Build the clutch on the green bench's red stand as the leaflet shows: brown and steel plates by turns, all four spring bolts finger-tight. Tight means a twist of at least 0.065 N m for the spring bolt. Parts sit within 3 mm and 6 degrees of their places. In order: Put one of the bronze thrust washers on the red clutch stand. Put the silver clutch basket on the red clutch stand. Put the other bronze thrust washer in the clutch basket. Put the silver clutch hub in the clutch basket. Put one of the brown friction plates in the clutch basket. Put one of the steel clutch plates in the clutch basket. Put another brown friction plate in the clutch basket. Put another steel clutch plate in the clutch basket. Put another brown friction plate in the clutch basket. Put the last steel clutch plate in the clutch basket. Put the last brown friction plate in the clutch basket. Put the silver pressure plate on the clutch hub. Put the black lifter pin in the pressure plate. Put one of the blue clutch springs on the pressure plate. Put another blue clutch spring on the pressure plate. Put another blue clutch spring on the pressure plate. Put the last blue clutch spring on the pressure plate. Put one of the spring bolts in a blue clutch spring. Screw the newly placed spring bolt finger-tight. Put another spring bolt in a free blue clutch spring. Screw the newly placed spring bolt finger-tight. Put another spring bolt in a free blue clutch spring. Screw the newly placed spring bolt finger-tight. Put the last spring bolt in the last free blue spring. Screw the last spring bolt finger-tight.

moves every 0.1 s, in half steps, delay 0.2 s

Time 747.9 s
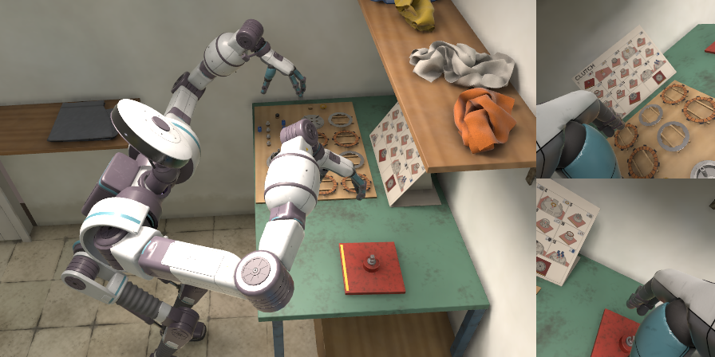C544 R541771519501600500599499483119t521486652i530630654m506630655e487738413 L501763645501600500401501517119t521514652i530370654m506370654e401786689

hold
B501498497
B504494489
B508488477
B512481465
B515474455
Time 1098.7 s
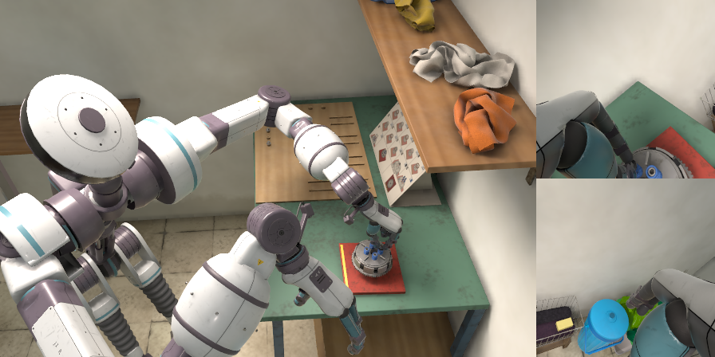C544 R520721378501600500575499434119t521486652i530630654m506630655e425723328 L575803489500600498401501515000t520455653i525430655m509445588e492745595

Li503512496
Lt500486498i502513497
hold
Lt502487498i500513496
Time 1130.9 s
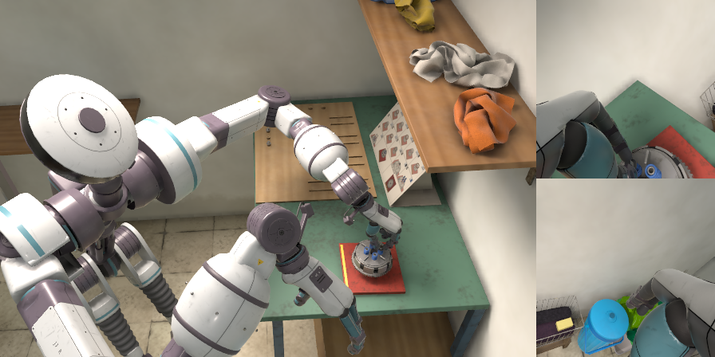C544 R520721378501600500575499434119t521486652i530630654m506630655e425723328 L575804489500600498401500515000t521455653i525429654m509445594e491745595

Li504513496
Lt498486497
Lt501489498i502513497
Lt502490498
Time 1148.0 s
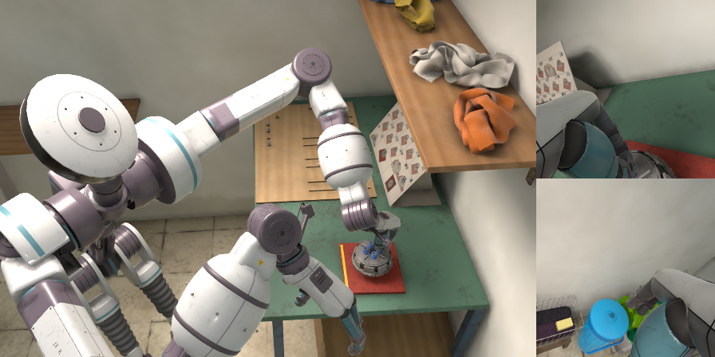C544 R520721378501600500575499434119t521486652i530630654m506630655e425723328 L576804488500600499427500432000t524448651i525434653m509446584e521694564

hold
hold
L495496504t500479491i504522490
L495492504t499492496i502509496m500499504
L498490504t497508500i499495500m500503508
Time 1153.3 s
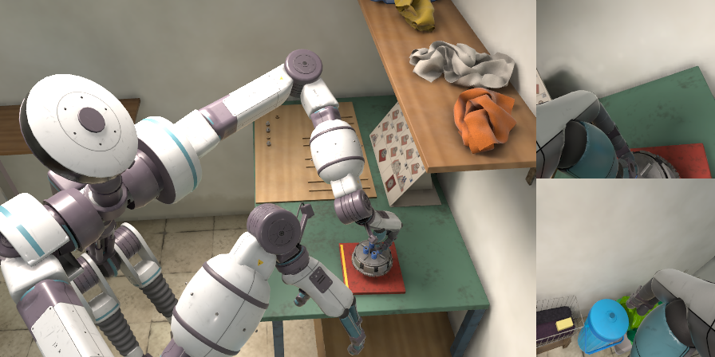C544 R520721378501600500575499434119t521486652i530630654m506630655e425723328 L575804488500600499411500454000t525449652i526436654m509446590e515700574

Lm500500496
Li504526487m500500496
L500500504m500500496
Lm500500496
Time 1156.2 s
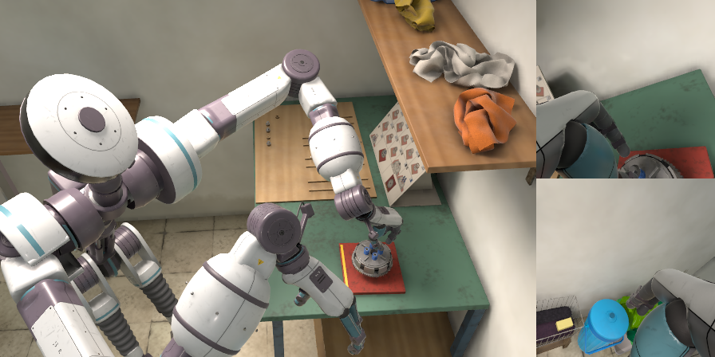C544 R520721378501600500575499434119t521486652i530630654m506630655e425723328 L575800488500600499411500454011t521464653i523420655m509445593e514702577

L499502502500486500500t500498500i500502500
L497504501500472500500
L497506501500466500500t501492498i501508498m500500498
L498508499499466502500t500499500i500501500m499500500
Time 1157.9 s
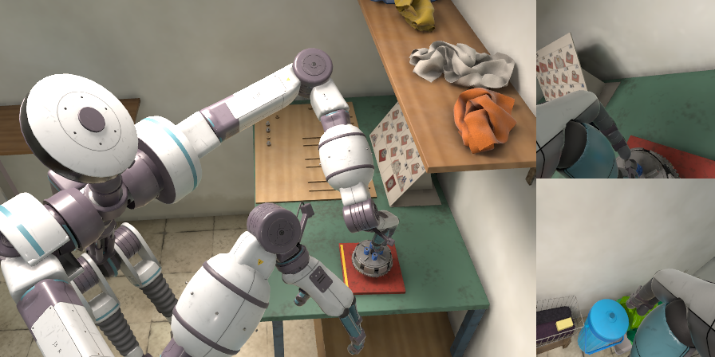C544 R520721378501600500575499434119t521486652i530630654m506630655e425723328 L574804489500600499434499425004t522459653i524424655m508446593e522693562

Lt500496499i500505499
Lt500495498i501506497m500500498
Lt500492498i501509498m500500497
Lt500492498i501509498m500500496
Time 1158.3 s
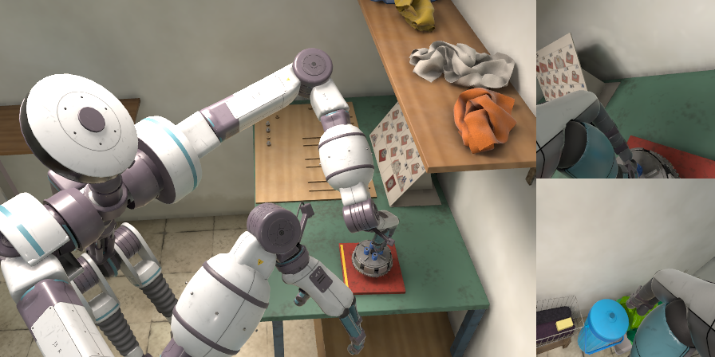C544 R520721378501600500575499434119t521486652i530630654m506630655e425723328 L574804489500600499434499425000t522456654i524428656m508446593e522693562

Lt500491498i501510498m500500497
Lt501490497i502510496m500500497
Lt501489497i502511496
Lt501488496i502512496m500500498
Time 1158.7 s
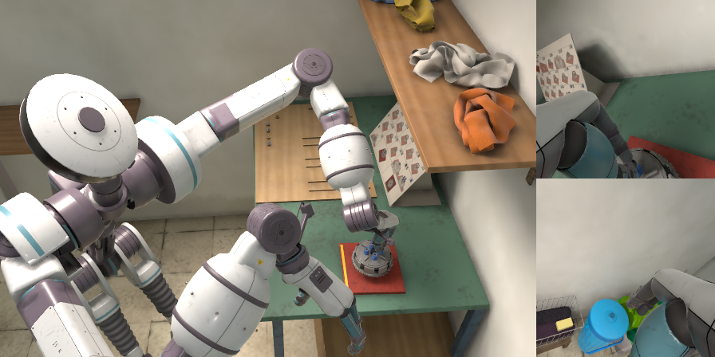C544 R520721378501600500575499434119t521486652i530630654m506630655e425723328 L575804489500600499434499425000t522455653i524430656m508446589e522693562

hold
Lt501486496i502514496
hold
Lt501485495i503516494m500500499
hold
Lt501483494i503517493m500500498
Lt501482493i503518493
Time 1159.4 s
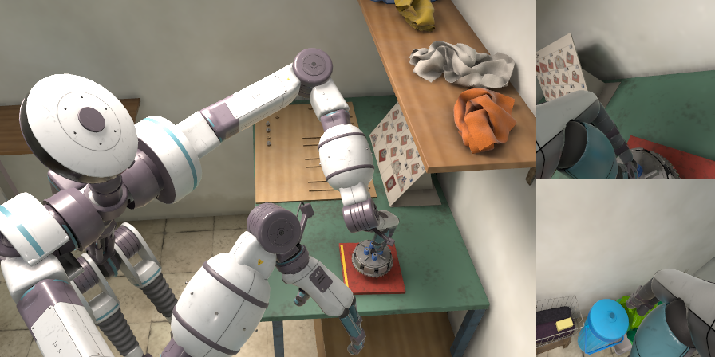C544 R520721378501600500575499434119t521486652i530630654m506630655e425723328 L574804489500600499434499425000t522455653i524430655m508445586e522693562

hold
Lt501480493i503519493m500500499
Lt502479493i504520492m500500499
Li504521492m500500498
Lt502478492i504522491
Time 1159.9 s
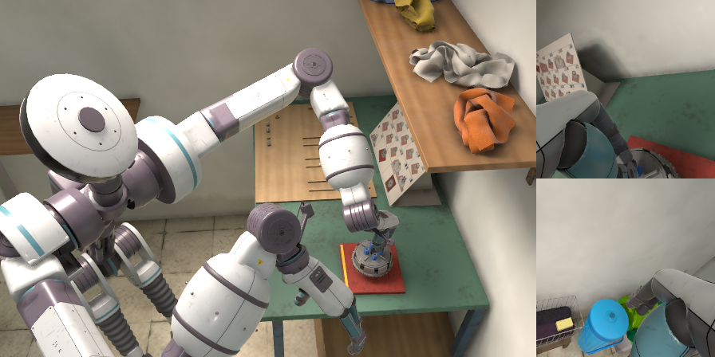C544 R520721378501600500575499434119t521486652i530630654m506630655e425723328 L575804489500600499434499425000t522455653i524430655m508445584e522693562

Lt502477491i503523490
hold
Lt502475490i502525489m500499499
hold
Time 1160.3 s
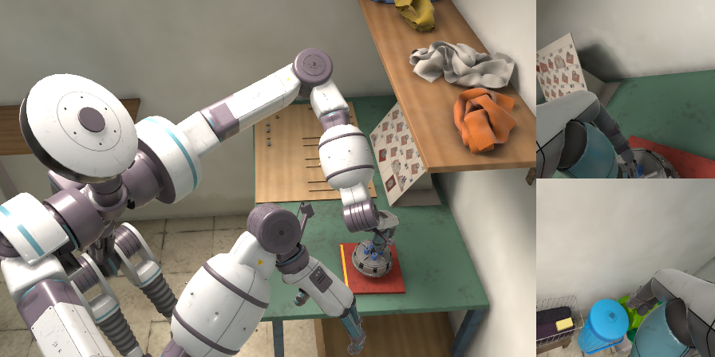C544 R520721378501600500575499434119t521486652i530630654m506630655e425723328 L574804489500600499434499425000t522454653i529431655m508445582e522693562

Lt504475490i499523489m500499498
L498502504500502500500
L497502505500510500500t507475490i502525488
L497502505499520502500
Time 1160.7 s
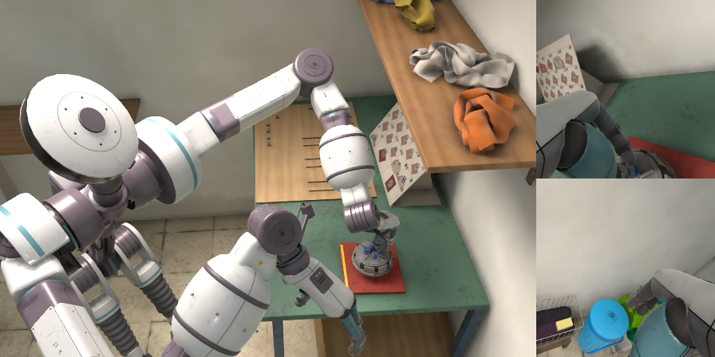C544 R520721378501600500575499434119t521486652i530630654m506630655e425723328 L575804488500600499433499425000t518452652i528434654m508444581e522693562

L497502505499524502500t507474489i503527487m500500499
L495502504499526502500t505473488
L493502505500526500500
L493502505500524500500t500475489i505526487m500500499
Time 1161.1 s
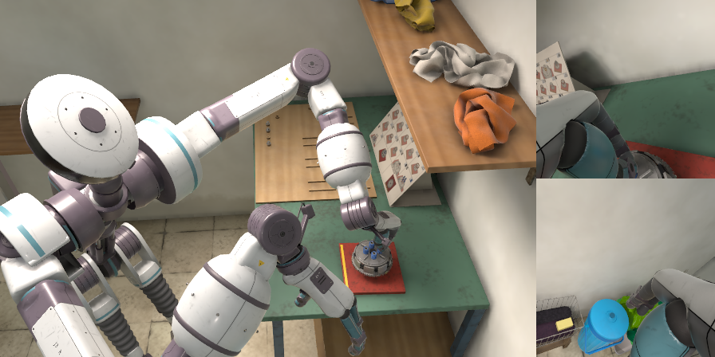C544 R520722378501600500575500434119t521486652i530630654m506630655e425723328 L576804488500600498424499435000t525449651i525435654m508444580e520695566

L495502506502516501500
Lt496496499i501505498m500501512
Lt498485494i503516493m500502509
L495502504499500502500t499474489i505527487m500500504
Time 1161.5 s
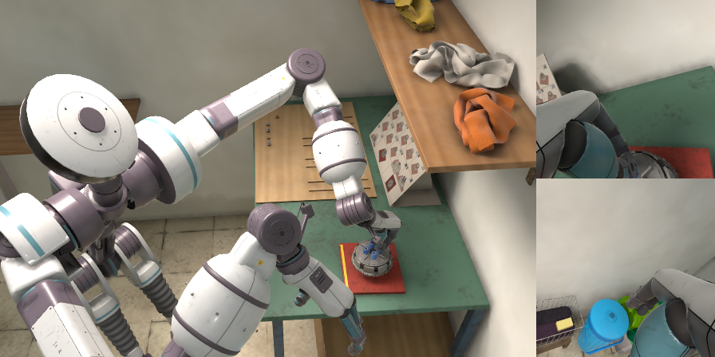C544 R520721378501600500575499434119t521486652i530630654m506630655e425723328 L575804488501600499416500446000t526449652i526435654m508444579e517698571

L499500502500500500500t499474488m500500496
hold
Lm500500496
Lm500500496
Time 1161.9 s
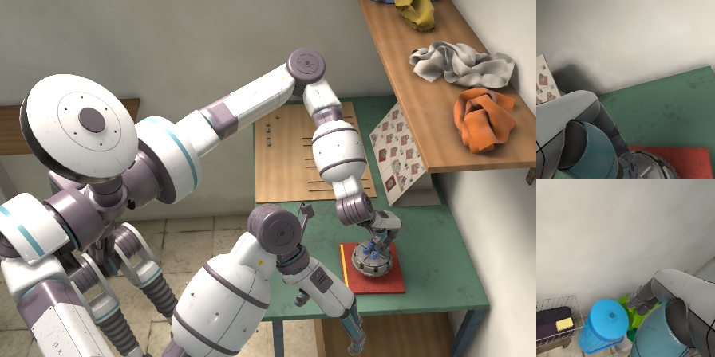C544 R520721378501600500575499434119t521486652i530630654m506630655e425723328 L575804488501600499416500446000t526449652i525435654m509446584e517698571

hold
Lt499481492i504520490m500501500
Lt497496498i501505497m500500507
Lt496510501i499491501m500499509
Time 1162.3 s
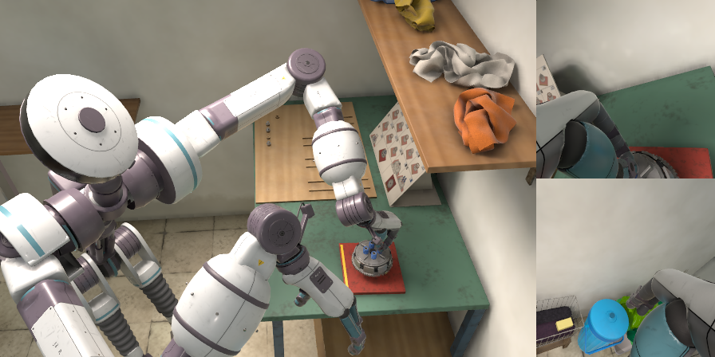C544 R520721378501600500575499434119t521486652i530630654m506630655e425723328 L575804488501600499416500446000t526449652i525435654m509446581e517698571

Lt496513501i499488502m500500509
Lm500500506
Lt497507501i499494501
Lt499501500
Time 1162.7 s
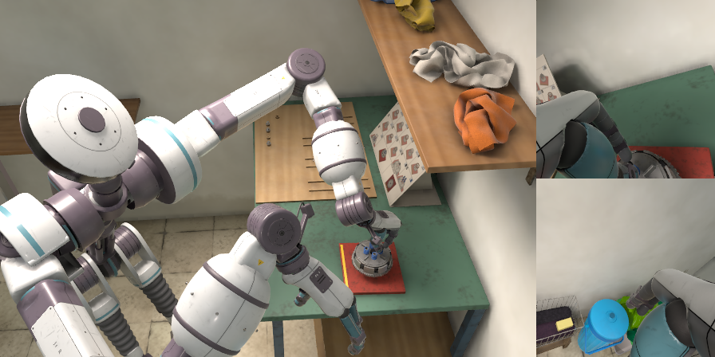C544 R520721378501600500575499434119t521486652i530630654m506630655e425723328 L575804488500600499416500446002t523458653i524426655m509446590e517698571

Lt499501500
L500500500
L498498504499500502500i500499500
L497494505t500502501i499498500
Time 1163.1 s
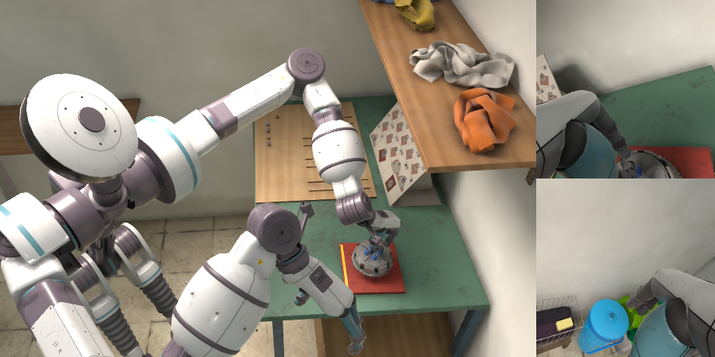C544 R520721378501600500575499434119t521486652i530630654m506630655e425723328 L575804488500600499416500446006t521461653i524422656m509446593e517698571

L498488504i500499500
L500484500i500498499
L498482499
L498488499
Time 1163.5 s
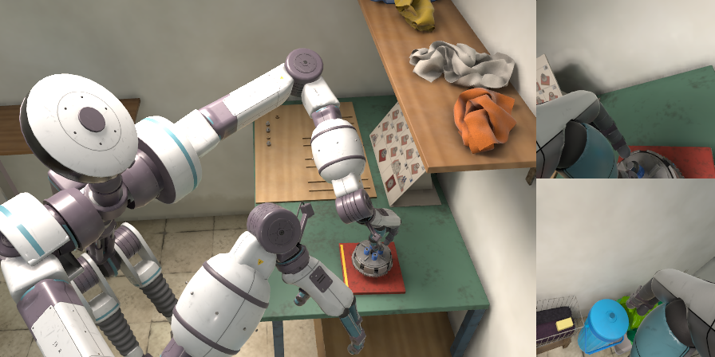C544 R520721378501600500575499434119t521486652i530630654m506630655e425723328 L575802489500600499416499446009t521463653i523421656m509446593e516699573

L500494500
hold
hold
hold
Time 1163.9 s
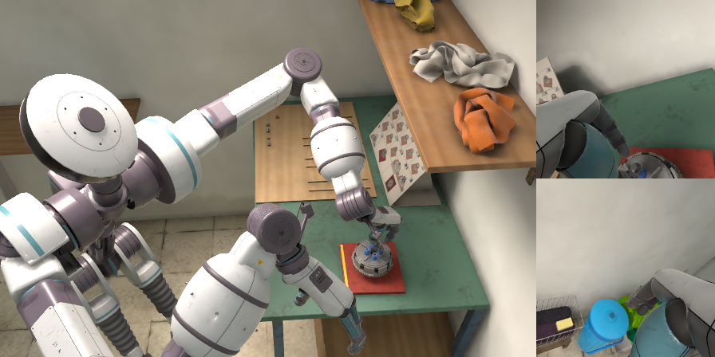C544 R520721378501600500575499434119t521486652i530630654m506630655e425723328 L575800489500600499416499446010t521463654i523420655m509446593e515700574

L500504500500488500500t501498500i500500501
L501508498500478500500t501496499i499500500
L500510496500472500500t501492498i500505499m500500498
L501510498502472501500t500499500i500502500m500500501
L500512500502482501500t500502500m500500501
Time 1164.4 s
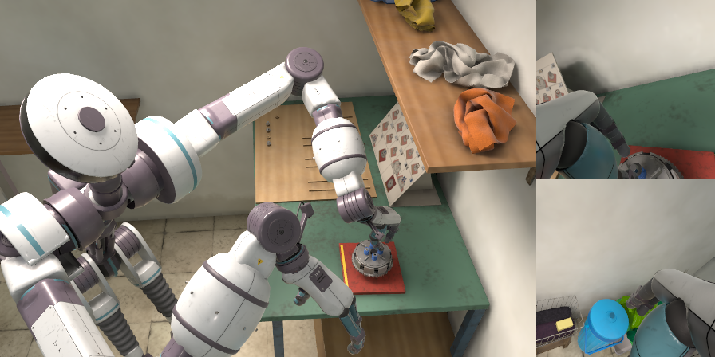C544 R520721378501600500575499434119t521486652i530630654m506630655e425723328 L575801489500600498420499440008t521462653i523420655m509446593e517697571

L500512500
L499512502
L500508500
hold
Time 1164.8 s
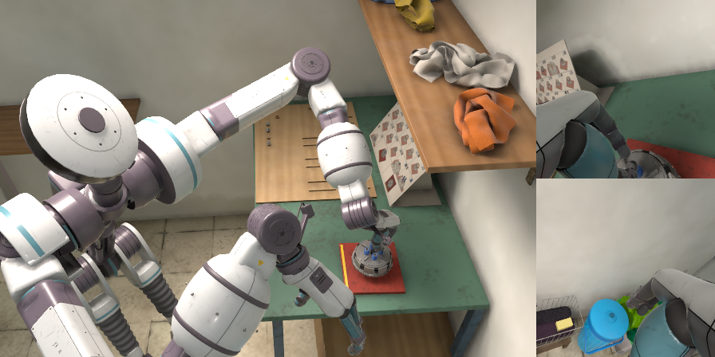C544 R520721378501600500575499434119t521486652i530630654m506630655e425723328 L575804489500600499429499430006t521461653i523421655m509446593e521694565

Lt500501501
Lt500501501i500502500
Lt500497501i501505500
Lt500496500i501505500
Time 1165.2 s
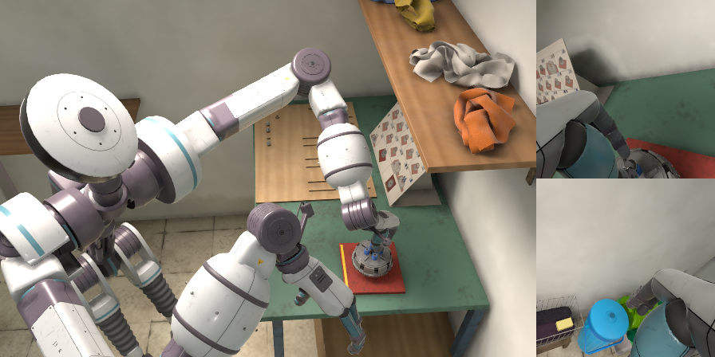C544 R520721378501600500575499434119t521486652i530630654m506630655e425723328 L575804489500600499428499430006t522460653i523421655m509446593e521694564

Lt500495500i501505500
Lt500495500i501505500
Lt500499500i500502500
Lt501495498i501507498m500500498
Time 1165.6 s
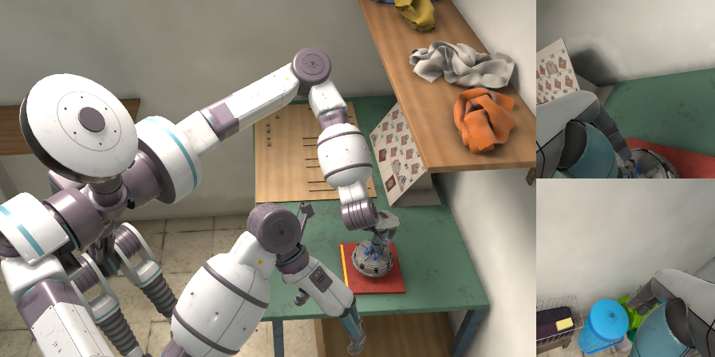C544 R520721378501600500575499434119t521486652i530630654m506630655e425723328 L575805489499600499428499430001t522457653i524426655m509446593e521694564

Lt501492497i501508497m500500497
Li501508498m500500497
Lt500492498i501508498m500500497
Lt500491498i501509498
Lt500490498i501510497m500500498
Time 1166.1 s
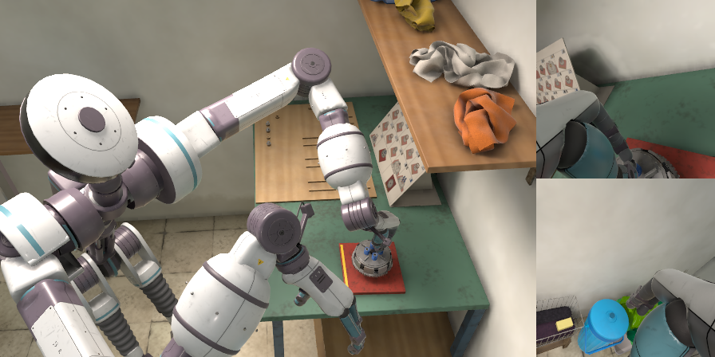C544 R520721378501600500575499434119t521486652i530630654m506630655e425723328 L575804489500600499428499430000t522455653i524429655m509446590e521694564

hold
Lt501488496i502512496m500500498
hold
Lt501487496i502513496m500500498
Lt501486496i502514495
Lt502485495i503515494
hold
Lt502483494i503516494m500500499
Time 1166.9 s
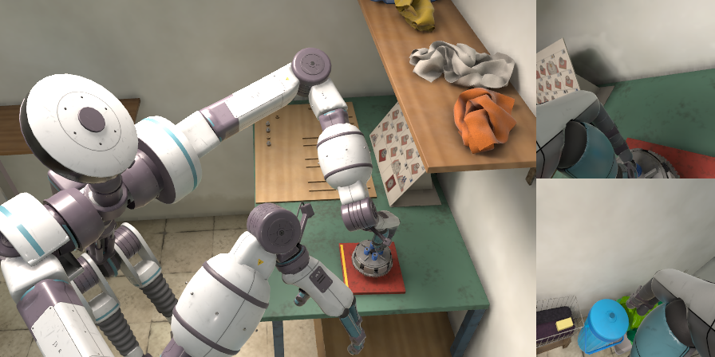C544 R520721378501600500575499434119t521486652i530630654m506630655e425723328 L575804489500600499428499430000t522455653i524430655m509446586e521694564

hold
Lt501482494i502518494m500500498
Lt502481493i503519493
Lt502480493i504520492
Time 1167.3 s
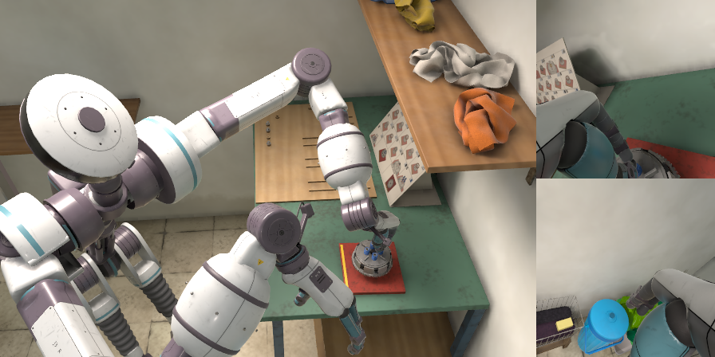C544 R520721378501600500575499434119t521486652i530630654m506630655e425723328 L575804489500600499428499430000t522454653i524429655m509446585e521694564

Lt502479493i504521492m500499499
Lt502478492i503522491
hold
Lt502476491i503523490m500500499
hold
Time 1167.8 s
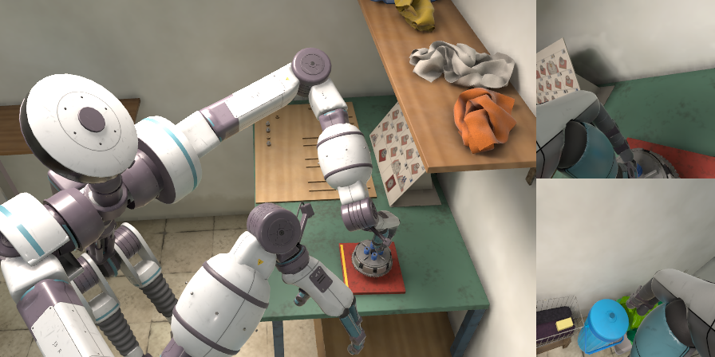C544 R520721378501600500575499434119t521486652i530630654m506630655e425723328 L575804489500600499428499430000t522454653i525430655m509445583e521694564

L499500502500502500500t504475490i505525490m500500498
L499500502500510500500t504474489i505525489
L500500500500520500500
L502500501498526499500t503472489i505527488m500500499
L501500503498526499500t503471488i505528487m500500499
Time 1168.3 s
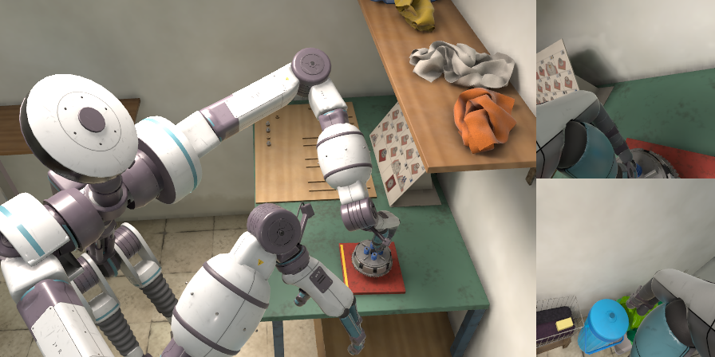C544 R520721378501600500575499434119t521486652i530630654m506630655e425723328 L575804489500600499427499432000t521454653i524430655m509445581e521694565

L501500503498526499500
L502502501500524500500t503469487i505530486m500500499
L501502498500516500500
hold
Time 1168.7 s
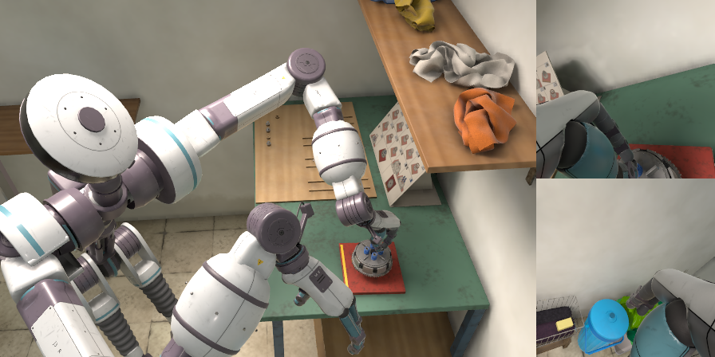C544 R520721378501600500575499434119t521486652i530630654m506630655e425723328 L575804489500600499416500446000t523455653i526430655m509445580e517698572

hold
hold
L500500500499512502500
L502500501499524502500
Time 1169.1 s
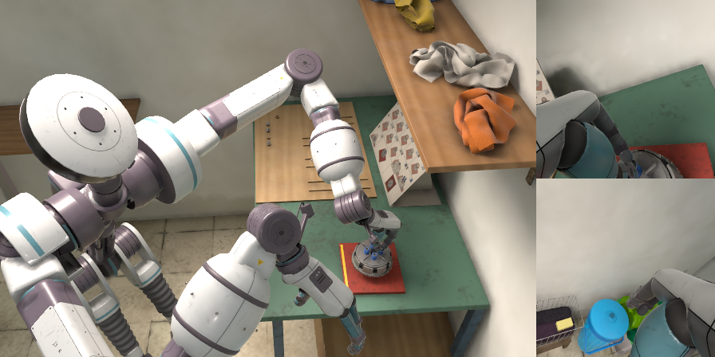C544 R520721378501600500575499434119t521486652i530630654m506630655e425723328 L575804489500600499412500452000t522454653i524431655m509445580e516700574

L501502503498528499500
L501502503498526499500
L501502503500520500500
L500502500500514500500
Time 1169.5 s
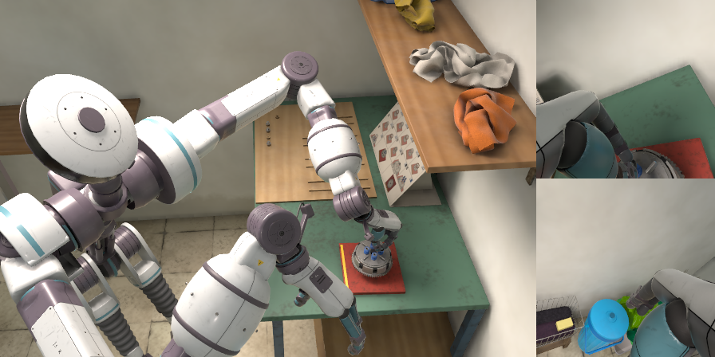C544 R520721378501600500575499434119t521486652i530630654m506630655e425723328 L575804489500600499407499464000t522454653i524431655m509445580e512706580

L500500500500500500500
hold
hold
hold
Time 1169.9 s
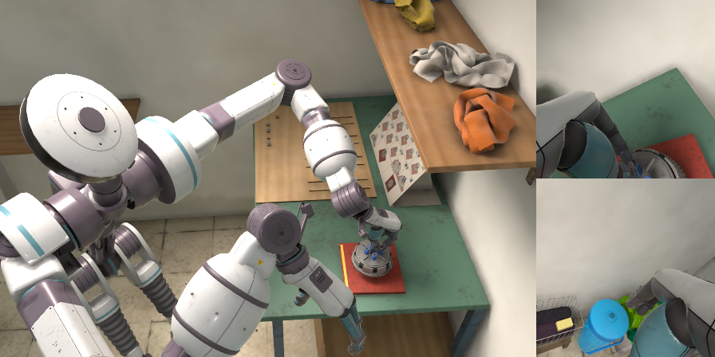C544 R520721378501600500575499434119t521486652i530630654m506630655e425723328 L575804489500600499404500472000t523454653i524431655m509445580e508714585

hold
L502500501500502500500
L502502501500510500500
L502504501500518500500
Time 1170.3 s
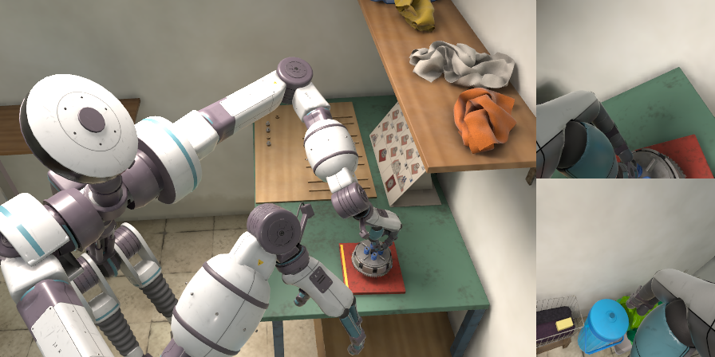C544 R520721378501600500575499434119t521486652i530630654m506630655e425723328 L575804489500600499404500470000t523454653i524431655m509445580e509713584

L500504500499514502500
hold
L500504500500502500500
L500502500
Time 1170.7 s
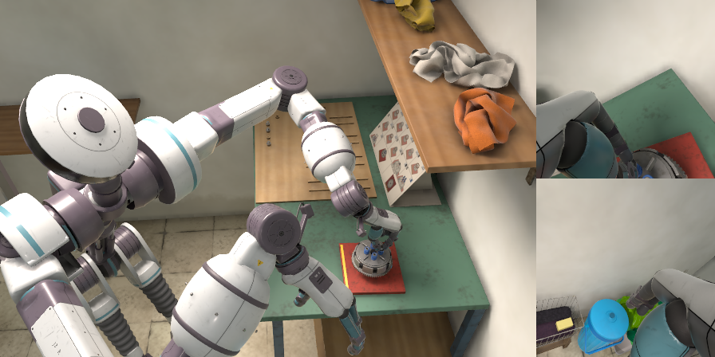C544 R520721378501600500575499434119t521486652i530630654m506630655e425723328 L575804489500600499402500478000t523454653i524430655m509445580e505723588

hold
hold
Lt501476491i504523491m500500499
Lt500492498i501508498
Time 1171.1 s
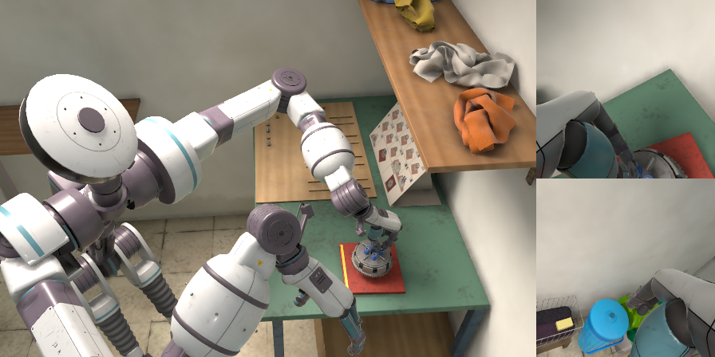C544 R520721378501600500575499434119t521486652i530630654m506630655e425723328 L575804489500600499402500479000t523454653i524431655m509445580e504725588

Lt500501500i500499500m500500501
Lm500500501
hold
Lt500500499i500499500
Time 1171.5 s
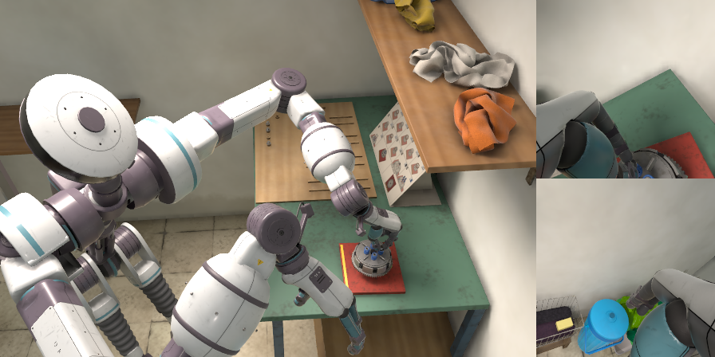C544 R520721378501600500575499434119t521486652i530630654m506630655e425723328 L575804489500600499402500479000t523456654i524429655m509445579e504725588

Lt500502500i500497500
Lt500504500i499496500
Lt500504500i499496500
Li499497499
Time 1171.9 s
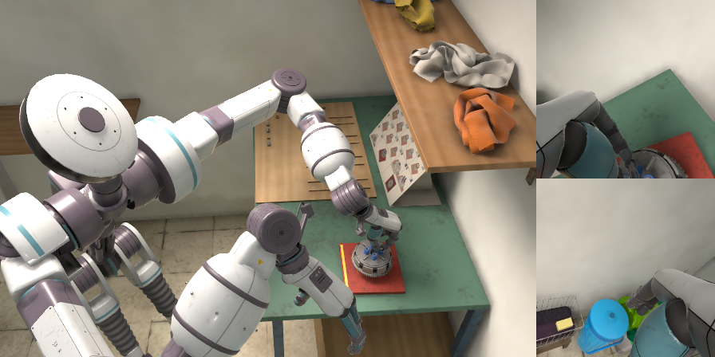C544 R520721378501600500575499434119t521486652i530630654m506630655e425723328 L575804489500600499402500479002t523458653i524427655m509445580e504725588

Lt500501500i500499500m500500502
L500498500t499500500i500499500m500502505
L500496500t499501500i500498500m500503506
L500490500m500503506
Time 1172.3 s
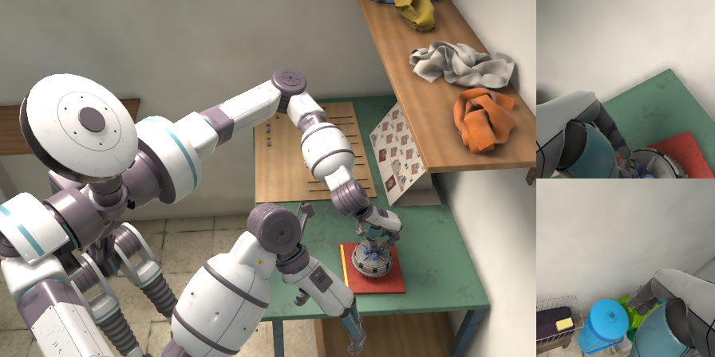C544 R520721378501600500575499434119t521486652i530630654m506630655e425723328 L575804489500600499402500479006t523461653i524423655m509445582e504725588

L500486500m500499507
L500482500t499501500i499498500
L500482500m500498504
L500488500m500499502
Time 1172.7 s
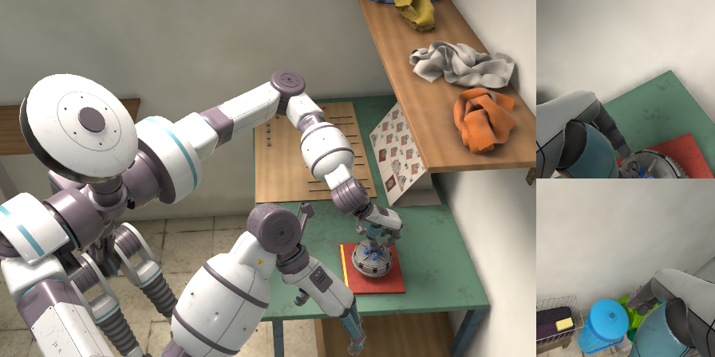C544 R520721378501600500575499434119t521486652i530630654m506630655e425723328 L575802489500600499402500479007t522462653i524422655m509447589e503727589

Lt500501500
hold
Lm500500501
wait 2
L495500509
L488498523
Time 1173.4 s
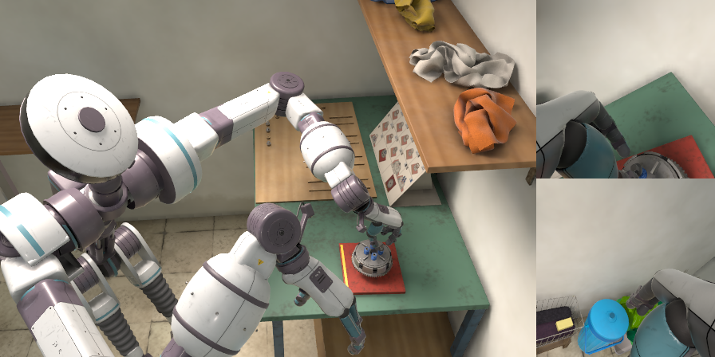C544 R520721378501600500575499434119t521486652i530630654m506630655e425723328 L575800489500600499402500479010t521463653i523420655m509446593e502729589

L479500543499498502500
L472498562500496500500
L462498582502494501500
L453498593502492501500
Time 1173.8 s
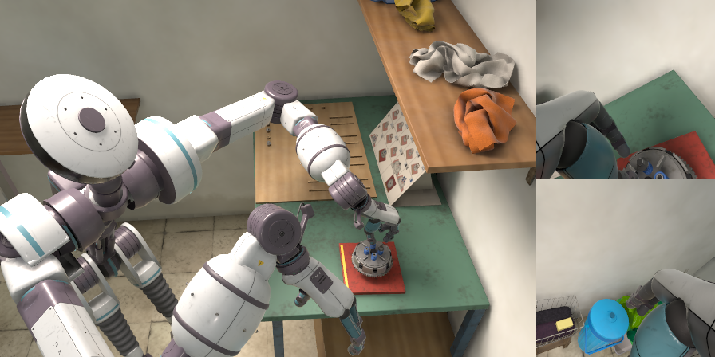C544 R520721378501600500575499434119t521486652i530630654m506630655e425723328 L573800493500600498402499479010t521463653i523420655m509446593e496741593

L451500601502490501500e389576534
L450504605502488501500e385562534
L450506605502486501500e388548529
L450510605502486501500e388542525
